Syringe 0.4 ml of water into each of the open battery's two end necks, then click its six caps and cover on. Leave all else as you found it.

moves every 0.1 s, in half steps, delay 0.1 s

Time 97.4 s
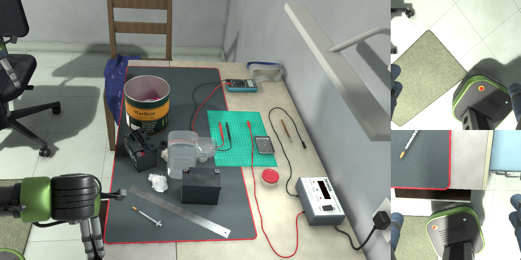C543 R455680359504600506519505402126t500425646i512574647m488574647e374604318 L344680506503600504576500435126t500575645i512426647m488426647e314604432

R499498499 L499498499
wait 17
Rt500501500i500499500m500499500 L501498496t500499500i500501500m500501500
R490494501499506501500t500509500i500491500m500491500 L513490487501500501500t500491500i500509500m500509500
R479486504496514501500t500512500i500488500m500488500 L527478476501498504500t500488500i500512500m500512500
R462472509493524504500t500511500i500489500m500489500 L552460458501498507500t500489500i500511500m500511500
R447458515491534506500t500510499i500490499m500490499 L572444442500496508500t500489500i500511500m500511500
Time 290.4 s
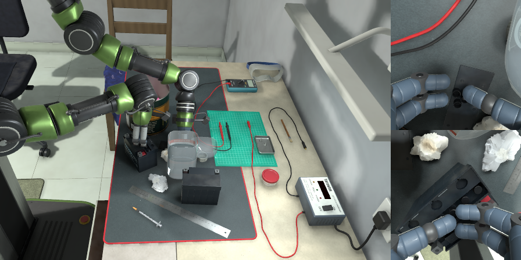C543 R471692442495599488497488401000t500492630i512508631m488505630e401627384 L506713463500600500500500400014t500516630i512485630m488485631e427620482

hold
hold
R497500503500502508500
R496500504500502514500t500502499
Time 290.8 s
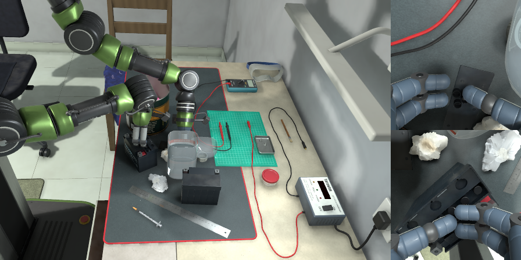C543 R471693442494599488497488401000t500492630i512507630m488505630e401627384 L506713463500600500500500400014t500516630i512485630m488485631e427620482

R496500504500502514500
R497502503i500498500m500499500
R497502503
R499502501
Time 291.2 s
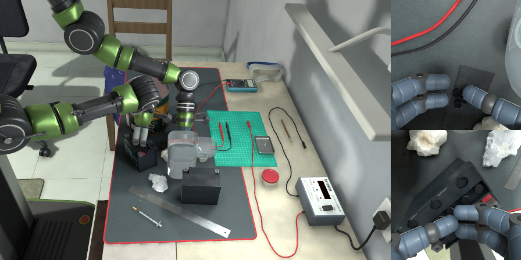C543 R471693443488598488496487401000t500494629i512506630m488505630e404627386 L506713463500600500500500400014t500516630i512485630m488485631e427620482

hold
R500502503t500501499i500498499
hold
hold
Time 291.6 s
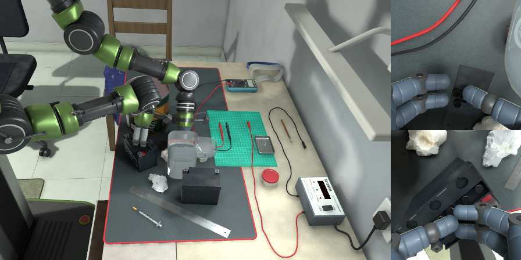C543 R471693442487598488497487401000t500494629i512506631m488505630e404627386 L506713463500600500500500400014t500516630i512485630m488485631e427620482

hold
Ri500498499
R499500501t500498500i500501499m500502500
Rt500495501i500503500m500505501
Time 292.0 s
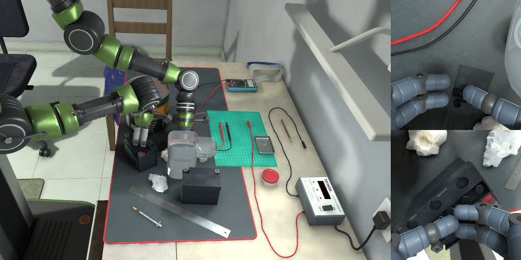C543 R471693442487598488497487401000t500494628i512507631m488505630e404626386 L506713463500600500500500400014t500516630i512485630m488485631e427620482

Rt500494501i500504500m500506500
hold
hold
hold
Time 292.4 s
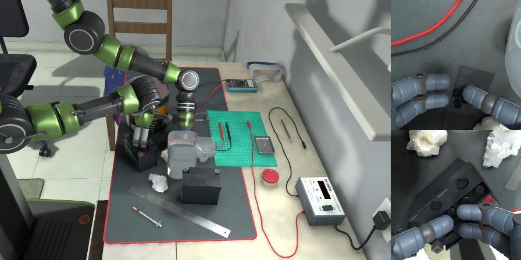C543 R471693443487598488497487401005t500488629i512510631m488511630e404627386 L506713463500600500500500400014t500516630i512485630m488485631e427620482

R496500501
R496498501
hold
R497496503
R499494501
R499492501
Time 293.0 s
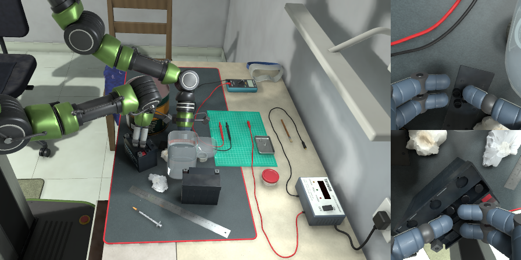C543 R471693442487598488497487401006t500488629i512511631m488511630e404627386 L506713463500600500500500400014t500516630i512485630m488485631e427620482

R500492500
R500494500
hold
hold
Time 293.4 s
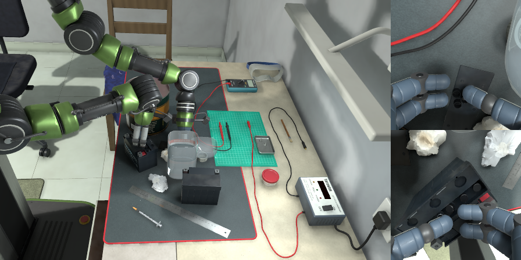C543 R471692442487598488497487401006t500488629i512511631m488511630e404627386 L506713463500600500500500400014t500516630i512485630m488485631e427620482

hold
R501496501486500497500
R503494500470498492500
R506492500459496489500
R507492499454496487500
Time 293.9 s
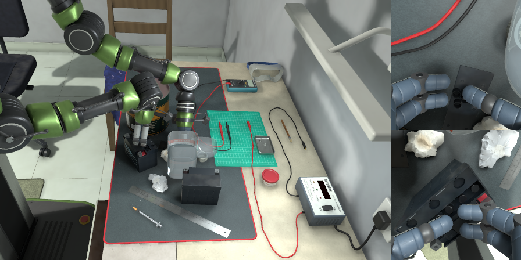C543 R471691442489598482497482402006t500488629i512511631m488511630e405626387 L506713463500600500500500400014t500516630i512485630m488485631e427620482

R508492500452496488500
R507494502452496488500
R507498502466498491500
R504502501480498494500
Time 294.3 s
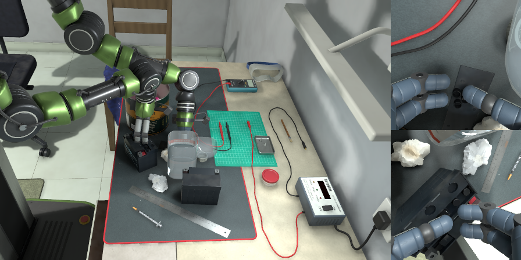C543 R473690441495591458497458409006t500488629i512511631m488511630e408624394 L506713463500600500500500400014t500516630i512485630m488485631e427620482

R501504499
R499504499
R497504500
R497504500
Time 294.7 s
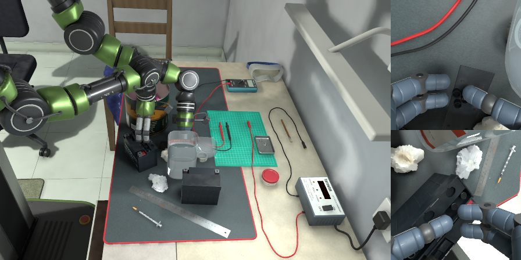C543 R474691441498587450496450413006t500488629i512511631m488511630e410623396 L506713463500600500500500400014t500516630i512485630m488485631e427620482

R497502500
R496502499
hold
R496500499
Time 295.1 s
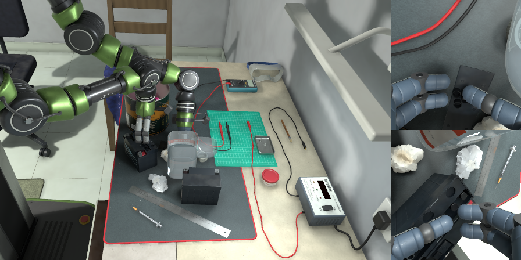C543 R474691440498587450496450413006t500488629i512511631m488511630e409623396 L506713463500600500500500400014t500516630i512485630m488485631e427620482

R496500499
R496500499
R496500499
R496500499
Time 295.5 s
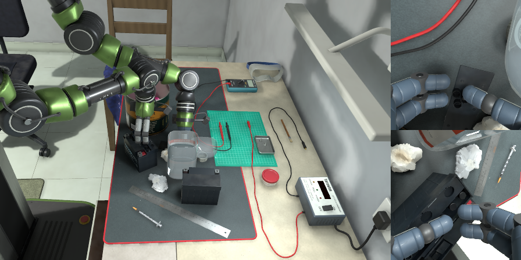C543 R474691440498587451496451413006t500488629i512511631m488511630e409623395 L506713463500600500500500400014t500516630i512485630m488485631e427620482

R497500497
R497500497
R494502497
R494502497
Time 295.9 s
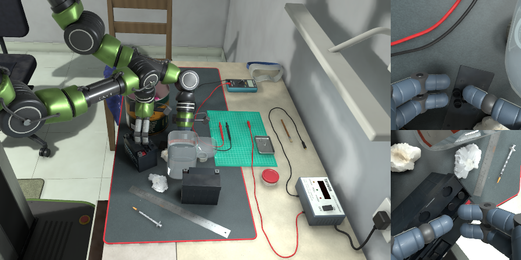C543 R473691439498587451496451413006t500488629i512511631m488511630e409623395 L506713463500600500500500400014t500516630i512485630m488485631e427620482

hold
hold
R499500499
R497500500t500499501
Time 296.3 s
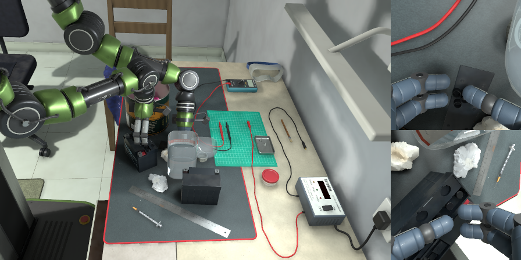C543 R473691439498587451496451413005t500488629i512511631m488511630e408624395 L506713463500600500500500400014t500516630i512485630m488485631e427620482

hold
hold
hold
Rt500499501
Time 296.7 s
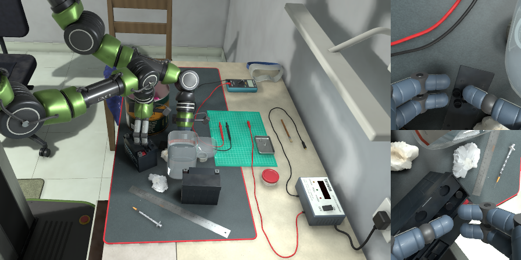C543 R473691439498587451496451413005t500488629i512511631m488511630e408624394 L506713463500600500500500400014t500516630i512485630m488485631e427620482

hold
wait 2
Rt500498502
hold
hold
